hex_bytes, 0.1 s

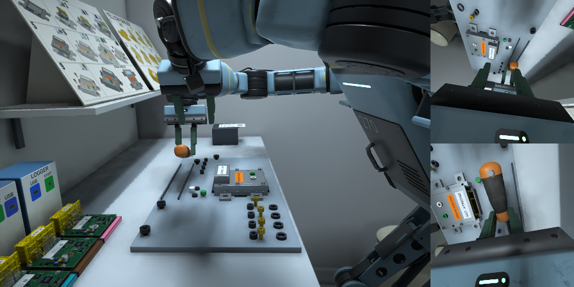R -86 205 795, -2 96 -28, -100 0 6, 26. L -42 90 621, 3 86 50, -100 0 7, 50. Base. Camera 308, -1 23 97, 100 4 0

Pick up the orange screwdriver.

83B7AF7A97F28D77FCFFF74382381F7FA73B8058B8800800800
